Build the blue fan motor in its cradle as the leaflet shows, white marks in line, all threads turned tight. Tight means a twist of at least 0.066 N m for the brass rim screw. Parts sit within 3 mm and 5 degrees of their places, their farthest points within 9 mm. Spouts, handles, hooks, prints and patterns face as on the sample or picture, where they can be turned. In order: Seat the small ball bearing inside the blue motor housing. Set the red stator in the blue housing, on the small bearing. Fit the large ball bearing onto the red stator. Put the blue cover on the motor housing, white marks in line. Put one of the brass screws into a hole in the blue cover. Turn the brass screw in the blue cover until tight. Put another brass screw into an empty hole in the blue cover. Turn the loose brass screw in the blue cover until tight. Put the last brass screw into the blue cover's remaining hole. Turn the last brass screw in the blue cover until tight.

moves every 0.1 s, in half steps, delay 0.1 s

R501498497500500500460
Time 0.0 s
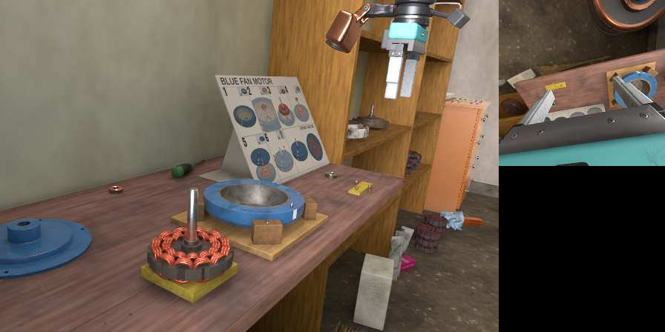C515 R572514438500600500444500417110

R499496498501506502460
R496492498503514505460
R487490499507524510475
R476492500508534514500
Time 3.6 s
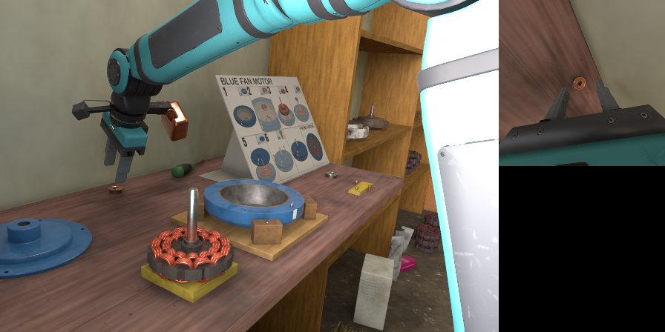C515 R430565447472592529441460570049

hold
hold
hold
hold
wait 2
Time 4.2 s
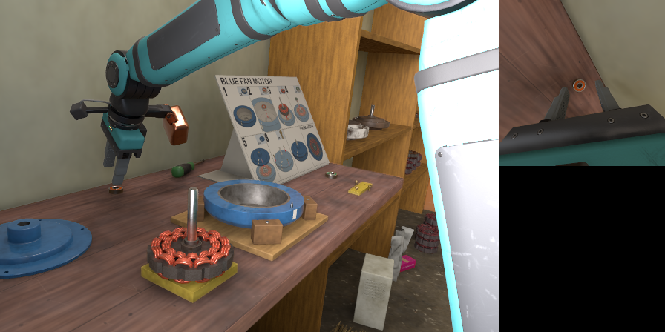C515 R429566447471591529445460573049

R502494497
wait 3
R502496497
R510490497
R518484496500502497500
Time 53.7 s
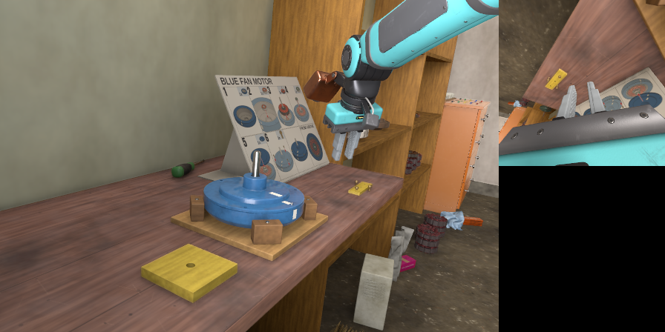C515 R556552463499593537407513467022

R586558565501468485500
R566548547501468485500
R543534530501472487500
R522520514501480491500
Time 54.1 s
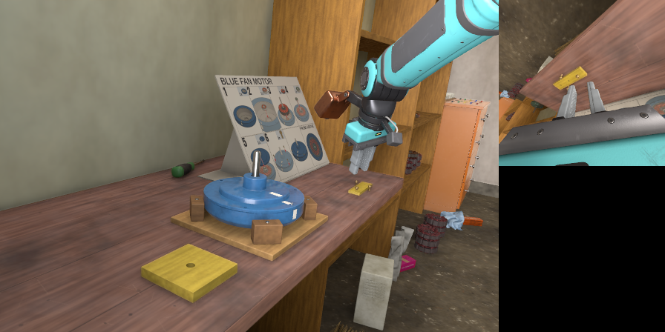C515 R568561472500593537413518453022

hold
hold
hold
hold
hold
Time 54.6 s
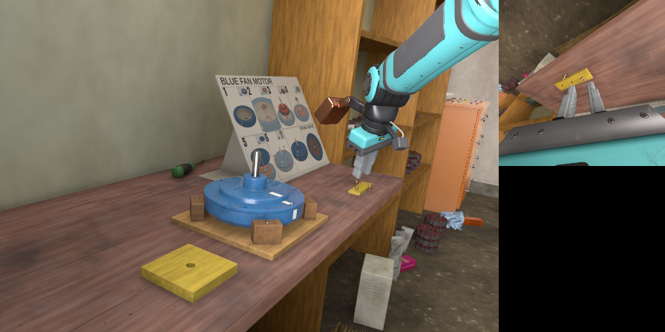C515 R571564474500593537419522446022

R500502500492500501500
R500508503483500499500
R501516508472500500500
R500524513462500500500
R500526513456500501500
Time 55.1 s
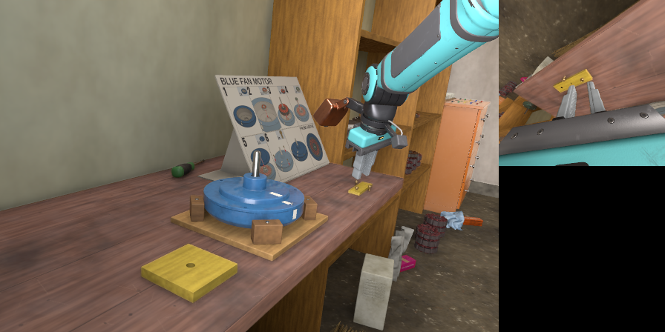C515 R571565474500595531419518445022

R500528513454500500500
R500528510460500500500
R500526507470500500500
R500526503480500500500
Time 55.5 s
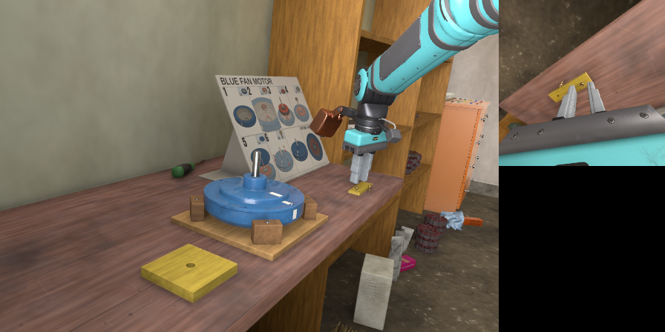C515 R571569477500600509419505442022

R500522500
R501516498
hold
hold
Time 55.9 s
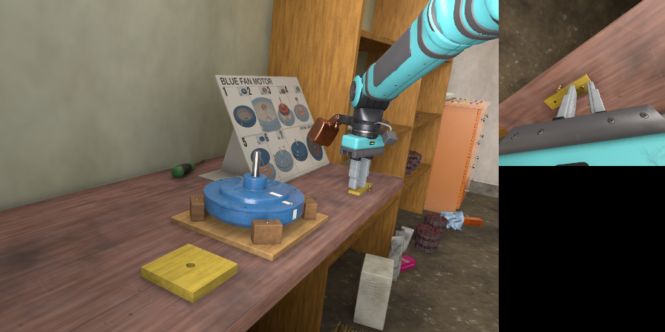C515 R570573477500600500419500442022

hold
hold
R500498497500500500478
hold
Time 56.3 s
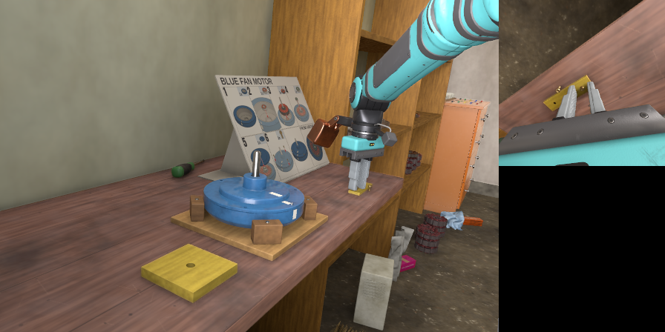C515 R571574477500600500419500442020

hold
hold
R501492498
R501482498
R498472496502492501500
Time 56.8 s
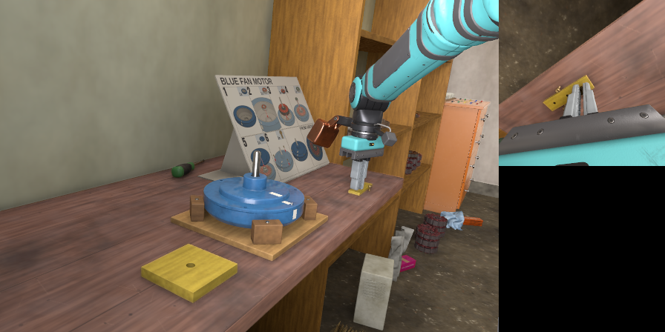C515 R570574477500600499419500442007

R494466491502478501500
R484464481501464498500
R473466469501454498500
R461466453500452500500
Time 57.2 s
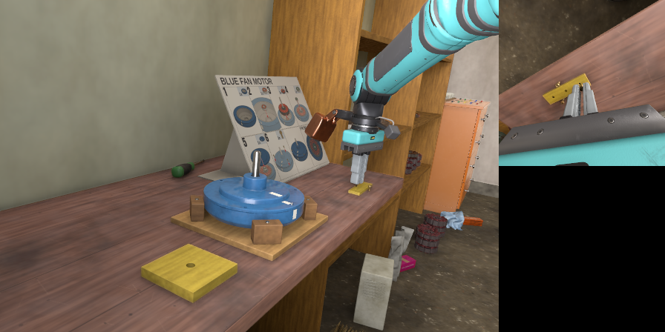C515 R569569476500600500426500433007

R448464439500450500500
R435462424499450501500
R421462410500450500500
R415462403498452501500
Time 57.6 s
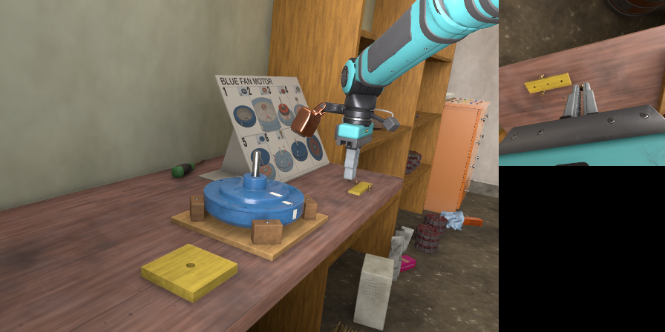C515 R561564467500600500446500416007

R412464401500456500500
R413468403498458501500
R412470401500460500500
R412470398498460501500
